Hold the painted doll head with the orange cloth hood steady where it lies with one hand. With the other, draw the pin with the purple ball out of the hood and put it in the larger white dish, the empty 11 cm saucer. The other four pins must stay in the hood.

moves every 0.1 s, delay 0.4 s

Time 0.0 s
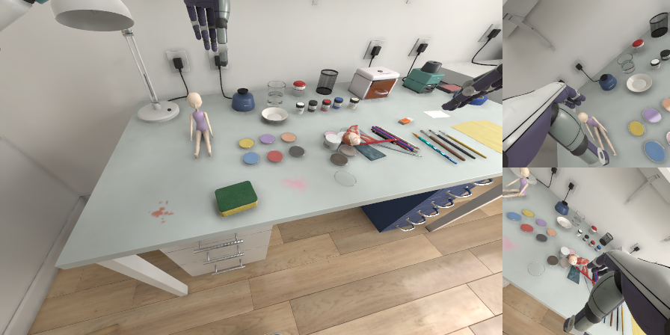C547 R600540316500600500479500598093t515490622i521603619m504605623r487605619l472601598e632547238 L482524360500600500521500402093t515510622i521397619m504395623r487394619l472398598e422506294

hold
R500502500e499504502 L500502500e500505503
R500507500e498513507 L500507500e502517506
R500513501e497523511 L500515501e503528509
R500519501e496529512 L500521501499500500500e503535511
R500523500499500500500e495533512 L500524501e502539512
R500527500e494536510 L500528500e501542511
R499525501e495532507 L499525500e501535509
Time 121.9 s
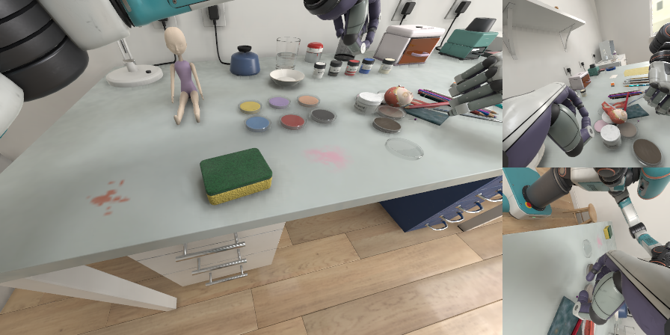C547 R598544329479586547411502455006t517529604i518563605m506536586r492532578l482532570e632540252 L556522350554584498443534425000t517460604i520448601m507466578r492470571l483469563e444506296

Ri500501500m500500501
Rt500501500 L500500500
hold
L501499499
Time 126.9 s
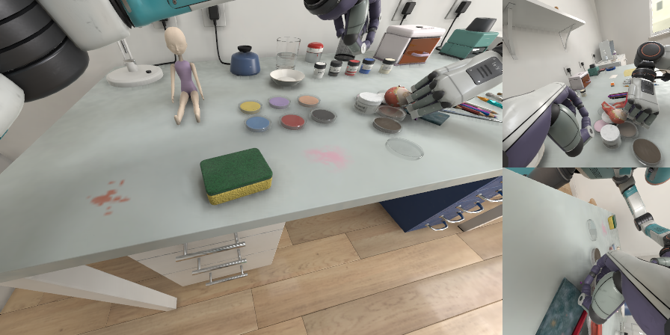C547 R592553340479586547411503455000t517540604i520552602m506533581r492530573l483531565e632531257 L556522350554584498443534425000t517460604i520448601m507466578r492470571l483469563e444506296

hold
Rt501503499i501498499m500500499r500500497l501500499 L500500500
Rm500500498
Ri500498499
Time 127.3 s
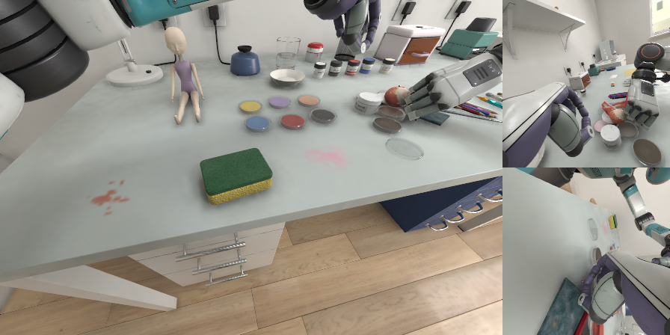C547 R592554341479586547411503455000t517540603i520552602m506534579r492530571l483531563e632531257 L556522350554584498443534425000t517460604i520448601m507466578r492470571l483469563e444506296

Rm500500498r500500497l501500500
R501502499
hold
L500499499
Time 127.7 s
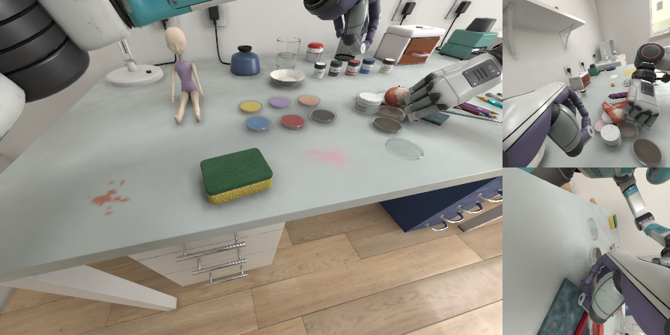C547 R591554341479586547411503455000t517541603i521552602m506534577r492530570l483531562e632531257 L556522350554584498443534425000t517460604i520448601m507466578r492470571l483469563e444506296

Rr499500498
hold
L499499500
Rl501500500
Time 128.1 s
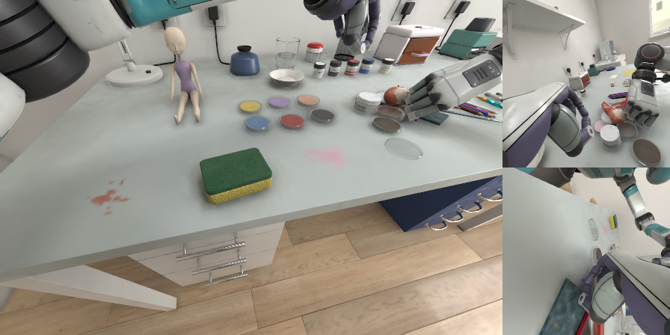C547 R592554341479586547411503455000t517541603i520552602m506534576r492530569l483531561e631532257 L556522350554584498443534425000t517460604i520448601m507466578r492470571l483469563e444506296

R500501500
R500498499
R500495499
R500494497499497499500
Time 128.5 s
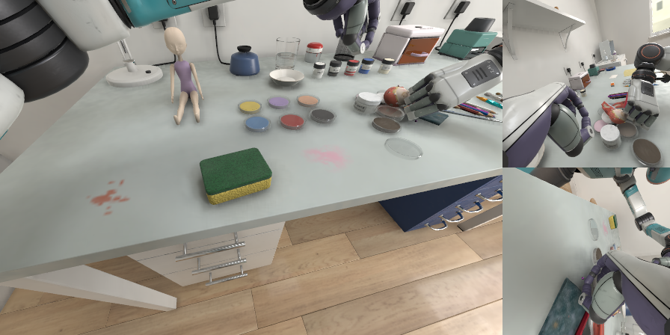C547 R591554341479586547411503455000t517541603i520552602m506534576r492529569l483531561e632531257 L555522350554584498444534425000t517460604i520448601m507466578r492470571l483469563e443506296

R500496494498494498500
R499499494497492498500 L500500500
R498500494497492498500
hold
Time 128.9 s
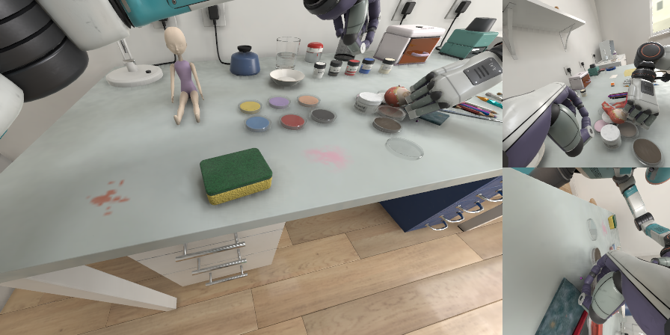C547 R591553341479586546411503455000t517541603i520552602m506534576r492529568l483531561e631531257 L556522350554584498443534425000t517460604i520448601m507466578r492470571l483469563e443506296

hold
Rt500502499r500500499l501500501
Rm500500501r499500500l500501502
Rm500500502
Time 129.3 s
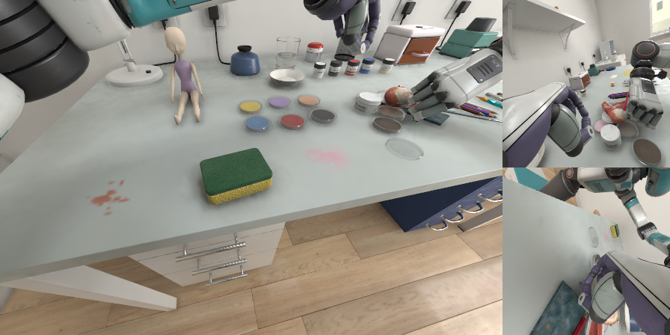C547 R591552338477588541416504445000t517541603i520552602m506534576r492529568l483531561e631527259 L556522350554584498443534425000t517460604i520448601m507466578r492470571l483469563e444506296

Rt501501500i500500499m500500503r500500502l500500502
Rt500498500i499504501m500500506r500500504l501500505
R500499499t500497501i499506502m500502507r500500506l500501504
Rt500497501i499506502m500503507l500501503
R500500499500499500500t500498500r500501503l500501502
R501500499m500501503r500502503l500501505
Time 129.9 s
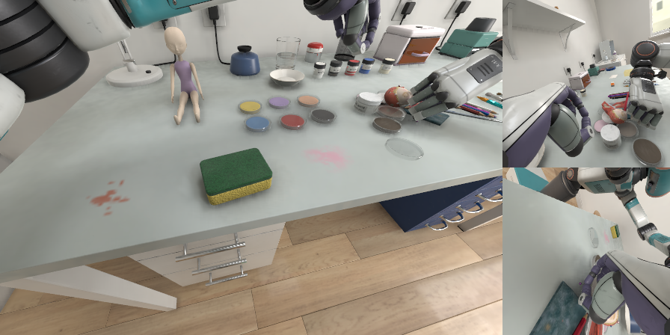C547 R591552338477589541416504445000t517541604i520552602m506534577r491529570l482531562e631527259 L556522350554584498443534425000t517460604i520448601m507466578r492470571l483469563e444506296

hold
Rl500501502 L500499499
Rl500500501
Rl500500501
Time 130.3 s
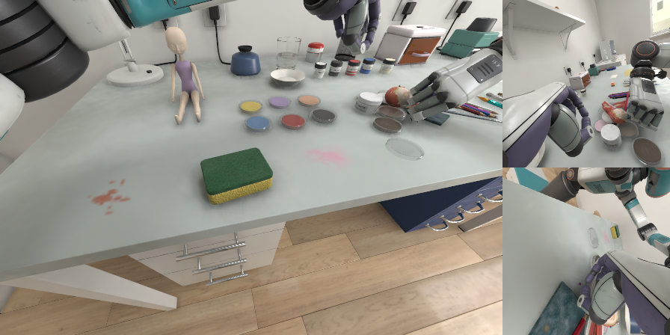C547 R591552338477588540417504445000t517538604i519558604m506536585r492530576l482532566e631527259 L556522350554584498443534425000t517460604i520448601m507466578r492470571l483469563e444506296

R499499500
R499501500
R499502500
R499503500
R499503500
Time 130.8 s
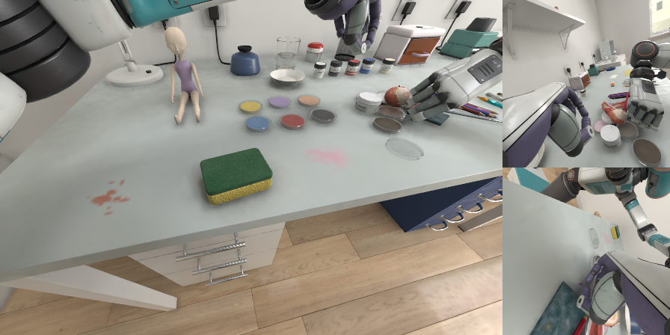C547 R591552338477589540417504444000t517537604i519559604m506536587r492531578l482532570e631527259 L556522350554584498443534425000t517460604i520448601m507466578r492470571l483469563e444506296

R500502500
hold
hold
Rt500503500i500498500
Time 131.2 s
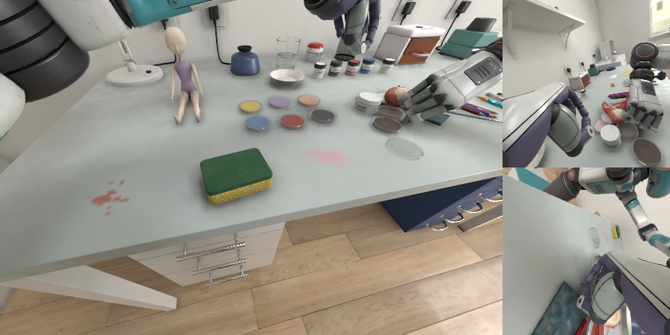C547 R591553338477589540417504444000t517537604i519559604m506536587r492532578l482532570e631527259 L556522350554584498443534425000t517460604i520448601m507466578r492470571l483469563e444506296

Rt500505500i500496499
hold
Ri500496499
Ri500497500
hold
L500499499
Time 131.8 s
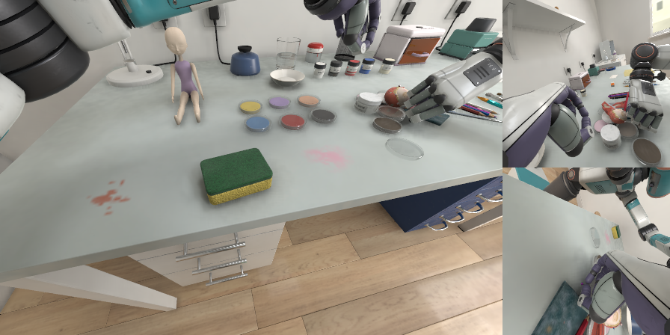C547 R591554338477589540417503444000t517540604i519556603m506536587r492532578l482532570e631527259 L556522350554584498443534425000t517460604i520448601m507466578r492470571l483469563e444506296

Rt500502500
R500501500t501500500i500499500 L500500500
R499501501t501500499i501498499m500500499r500499498l501500499 L499500501
Rt501501498i501497498m500498496r500499496l501499496
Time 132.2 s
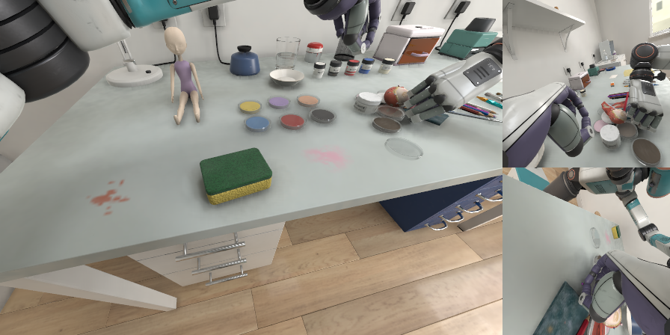C547 R591554338477589540417504444000t517542604i520554603m506536587r492532578l482532570e631527259 L556522350554584498443534425000t517460604i520448601m507466578r492470571l483469563e444506296

hold
Rm500498496r500499496l501499496
Rm500498496r500499496l501499496
R501500499m500498496r500499496 L501499499
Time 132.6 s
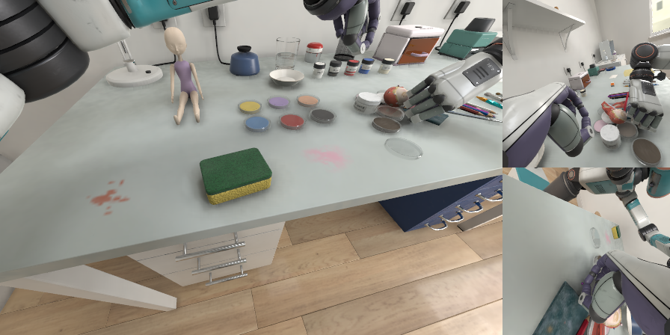C547 R590554338477589540417504444000t517541603i520553602m507536586r492531578l482532570e631527259 L555522350554584498444534425000t517460604i520448601m507466578r492470571l483469563e444506296

Rm500499496r500499496l501500497
Rm500500497r500499496
hold
R501501499m500500498r500500497
R502501498m500500498
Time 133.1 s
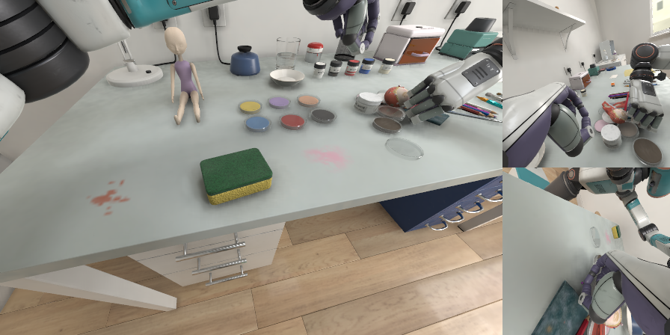C547 R590554338477589540417504444000t517541603i520553602m507533580r492530572l483530564e631527259 L556522350554584498444534425000t517460604i520448601m507466578r492470571l483469563e444506296

R502501498
R502501498r500500498
R503501497
R504501497
R503500497i500499500
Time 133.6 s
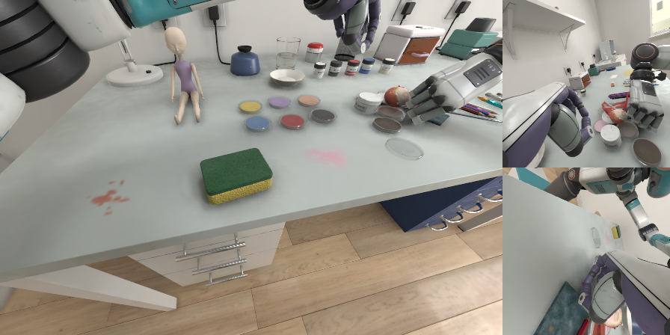C547 R591554338477589540417504444000t517541603i520552601m507533577r492529569l483531561e631527259 L556522350554584498443534425000t517460604i520448601m507466578r492470571l483469563e444506296

R503500497
R503500497
R503501497
hold
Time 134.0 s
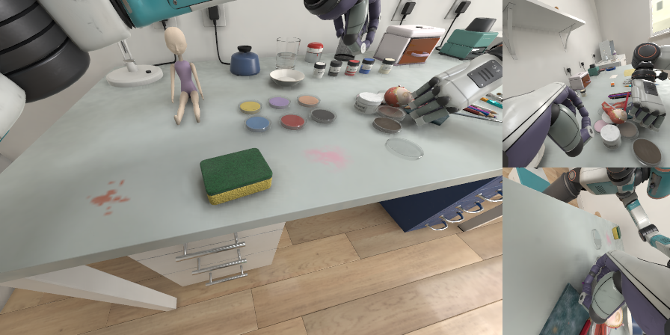C547 R592554337477588540417504444000t517542602i521551601m507533576r492529569l483531561e631529258 L556522350554584498443534425000t517460604i520448601m507466578r492470571l483469563e444506296

Rt501502500i500499500
R500500500 L500500500
R501500500500501500500 L501500500
hold
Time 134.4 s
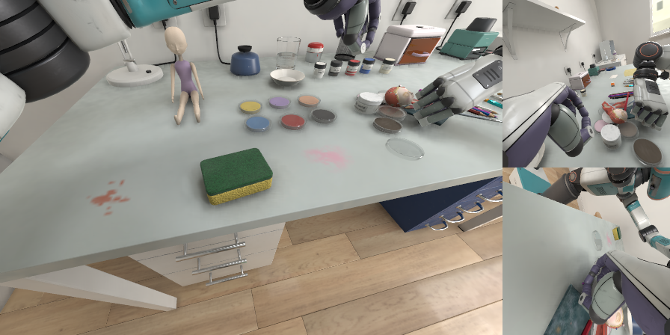C547 R593554336477588540417504444000t517542602i520551601m507533576r492529569l483531561e631530257 L556522350554584498443534425000t517460604i520448601m507466578r492470571l483469563e444506296

Ri500498499
hold
hold
R499501500 L499499499
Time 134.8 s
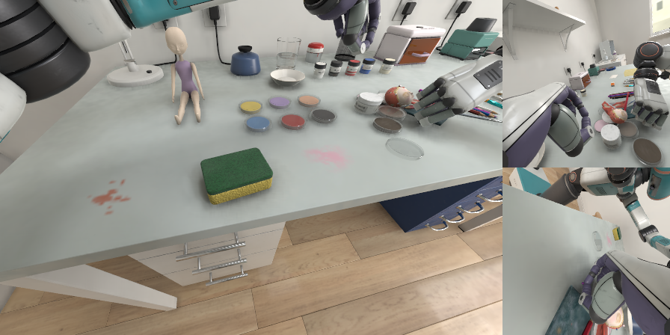C547 R593554336477589540417504445000t517541603i520552602m507533576r492529569l483531561e631531257 L556522350554584498443535425000t517460604i520448601m507466578r492470571l483469563e444506296

hold
hold
R500501500
R500501499500501500500
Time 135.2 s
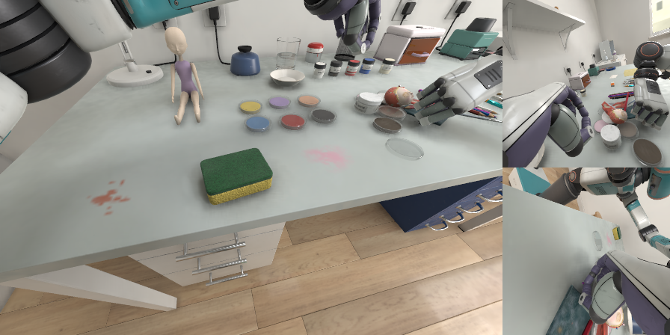C547 R593554336477589541417504445000t517541603i520552602m507533576r492529569l483531561e631531257 L556522350554584498443534425000t517460604i520448601m507466578r492470571l483469563e444506296

R501501499500504500500
R503501498500507500500
R504501497500509500500
R504501496500509500500e501513491
R504501496500509500500e501512490
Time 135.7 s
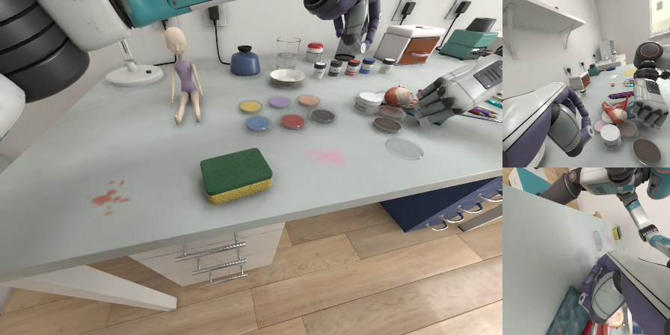C547 R593554336477588541416504445000t517541603i520552601m507533576r492529569l483531561e632531257 L556522350554584498443534425000t517460604i520448601m507466578r492470571l483469563e444506296

R504501495500510500500
R504501495500510500500
R504501494500509500500 L501499499
R503501495500507500500
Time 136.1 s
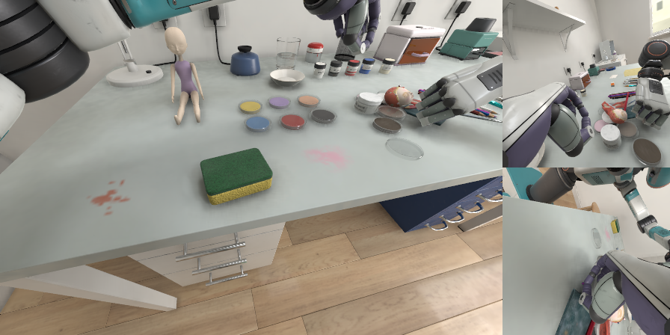C547 R595554335482588543410504456000t517542603i520551601m507533576r492529569l483531561e632536254 L556522350554584498443534425000t517460604i520448601m507466578r492470571l483469563e444506296

R503501496500506500500
R503501496500505500500
R503501495500505500500
R503501494500505500500
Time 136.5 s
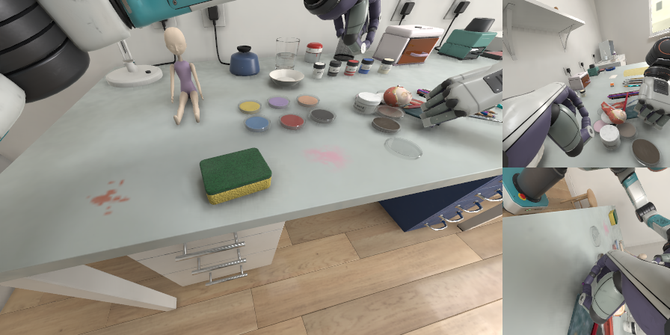C547 R597554333489588545405504469000t517542603i520551601m507533576r492529569l483531561e632542250 L556522350554584498443535425000t517460604i520448601m507466578r492470571l483469563e444506296

R503501494500504500500
R504501493500503500500
R504501494500503500500
R503501495500503500500
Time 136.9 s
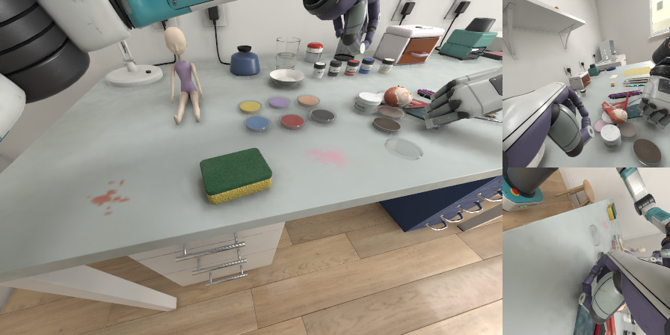C547 R598554331493588546403504477000t517541603i520551601m507533576r492529569l483531561e632545248 L555522350554584498444534425000t517460604i520448601m507466578r492470571l483469563e444506296

R502501496
hold
hold
hold
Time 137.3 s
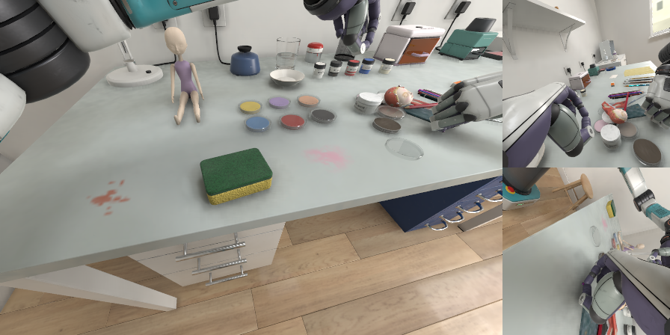C547 R600554329495588547402504482000t516541603i520552601m507533576r492529569l483531561e631549246 L556522350554584498443534425000t517460604i520448601m507466578r492470571l483469563e444506296

R500501500497500499500
R500501500494500497500
R500501500492500496500
R500501500490500495500
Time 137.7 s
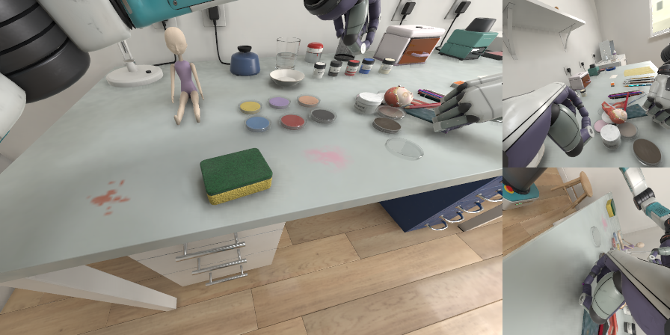C547 R600554328496588547401504483000t516541603i520552601m507533576r492529569l483531561e631550245 L556522350554584498443534425000t517460604i520448601m507466578r492470571l483469563e444506296

R499501500489500494500
R499501500488500493500
R500501500488500493500 L500500500
R500501500488500494500 L500499500
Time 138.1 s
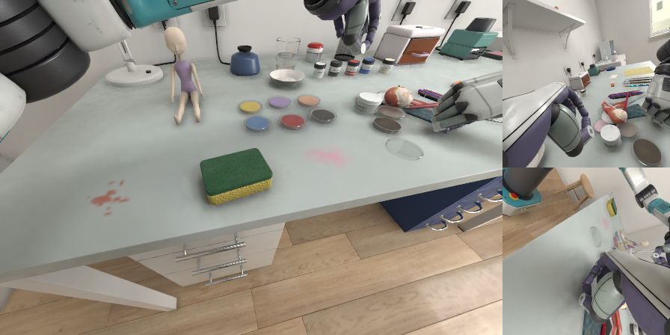C547 R600554328499592540402506483000t517541603i520552601m507533576r492529569l483531561e632546247 L556522350554584498443534425000t517460604i520448601m507466578r492470571l483469563e444506296

R500501500489500494500 L500499500e500497499
R500501500490500494500
R500501500491500495500
R500500500492500496500
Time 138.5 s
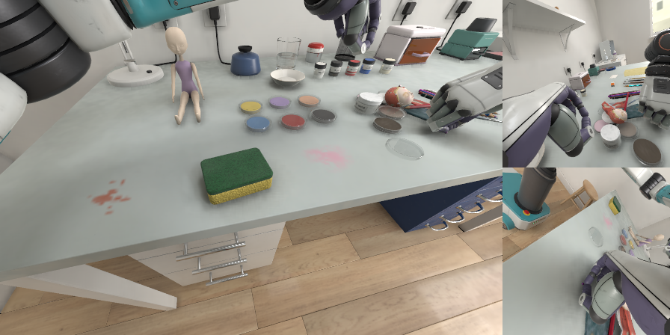C547 R600555327508597524403513481000t517541603i520552602m507533576r492529569l483531561e632536253 L556522350554584498443534425000t517460604i520448601m507466578r492470571l483469563e444506296

R500500500495500498500
hold
hold
R500500499499500499500
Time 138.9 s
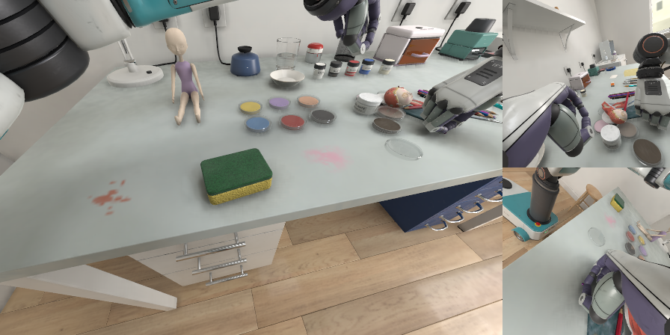C547 R601555327517598508404518479000t517541603i520552602m507533576r492529569l483531561e631528258 L556522350554584498443534425000t517460604i520448601m507466578r492470571l483469563e444506296

R500500499497500498500
R500499500495500497500
R500499500494500497500
R499498500495500497500t501502499i500499499m500500501
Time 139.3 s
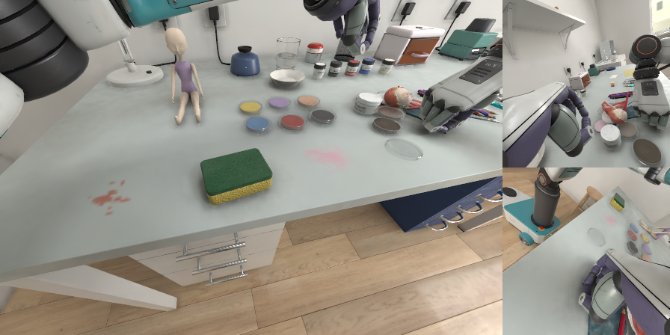C547 R601555327518598504404519478000t517541603i520552602m507533576r492529569l483531561e631525260 L556522350554584498443534425000t517460604i520448601m507466578r492470571l483469563e444506296

R499497500496500498500r499500500l500500502
R500497500498500499500m500501502
R500496499
Rt501501499
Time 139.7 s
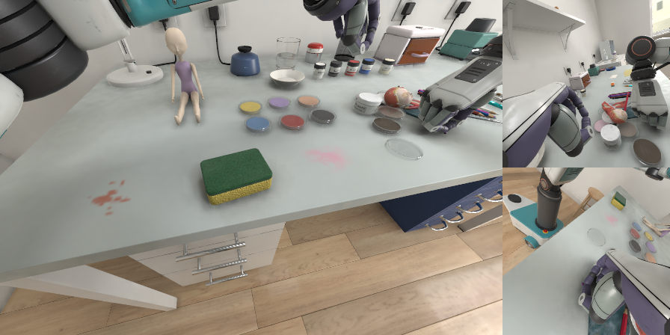C547 R601555327522597497405521477000t517541603i520552602m507533576r492529569l483531561e630522262 L556522350554584498443534425000t517460604i520448601m507466578r492470571l483469563e444506296

R499497500
hold
R500499501
R500500500
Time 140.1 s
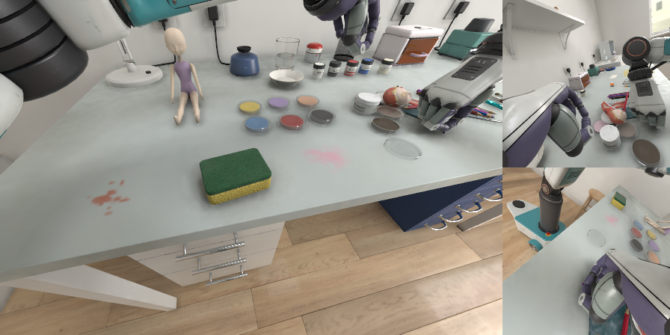C547 R601554327524597493405522476000t517541604i520552601m507533577r492529570l483531562e629520264 L556522350554584498443534425000t517460604i520448601m507466578r492470571l483469563e443506296

hold
Ri500499500m500500501l501501502
R502499498501498504500t501500500i500502501m500500502r500501502 L501499499
R502499497502496509500t500495502i499507502m500501505r500501503l500500502
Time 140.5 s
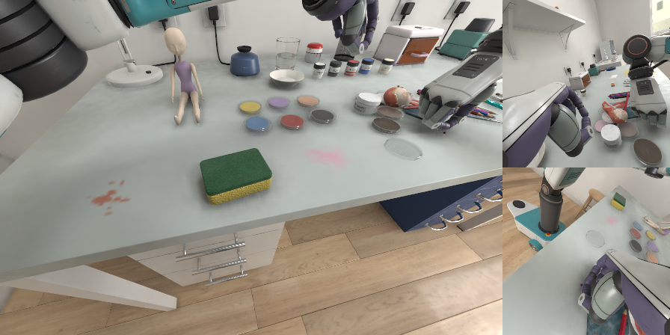C547 R601553327524597494406522476000t517540603i520552601m507534578r491529570l482531562e629519264 L555522350554584498444534425000t517460604i520448601m507466578r492470571l483469563e443506296

R502499497502495511500t500493501i499510503m500502508r500501503l500500502
R502499497502494511500t500493500i498509502m499503507r500501503l500500505
R502499497502495511500m500501503r500501503
R502499497502495510500m500501502r500501503l500500504
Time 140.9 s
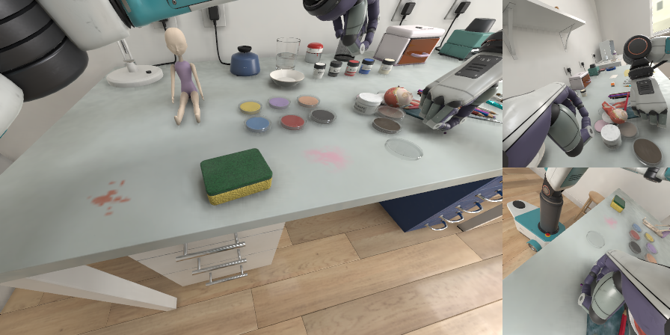C547 R601553326520598495405518474000t517540604i520553602m507534579r492530571l483531563e629520263 L556522350554584498443534425000t517460604i520448601m507466578r492470571l483469563e444506296

R501500498502497506500r500500502l500501502
Rr500500502l500501502
R500499499500500500500
Rl500501502
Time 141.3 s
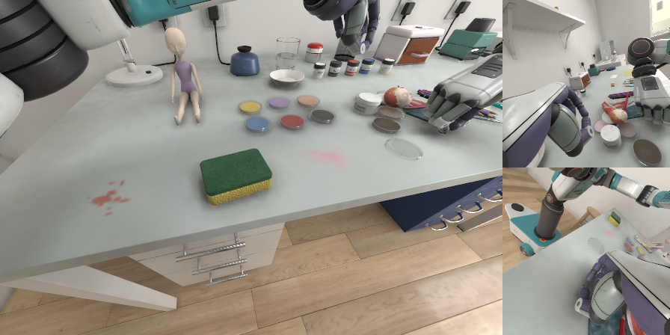C547 R601553325504600499406503467002t517533604i518563604m506536586r492531576l482531567e630523261 L556522350554584498443534425000t517460604i520448601m507466578r492470571l483469563e444506296

L501500499
R500501500
R500503499
R500503499
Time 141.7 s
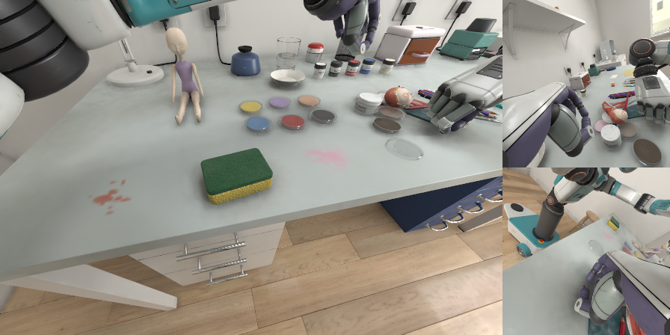C547 R601553325500600500406500465002t518533604i518563604m507536587r492531578l482532569e630524261 L556522350554584498443534425000t517460604i520448601m507466578r492470571l483469563e444506296

R500502499
R499502500 L499499500
hold
R500501500
